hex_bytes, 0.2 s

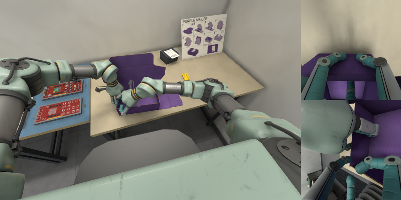R -179 537 340, -72 69 7, 65 70 -31, 14, tips 0 -6 149, 17 10 108, -17 9 108. L -202 592 413, 0 100 0, -65 0 76, 27, tips 0 24 147, 22 -10 148, -14 -8 148. Base. Head -13 55. Camera 628, 0 82 57, 100 0 0

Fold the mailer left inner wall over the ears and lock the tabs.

81683981D800800800EAB8008197F18008008008008008007FB80580F800800800EBA8007E17F87DE7E77EE80E812801800800800800800
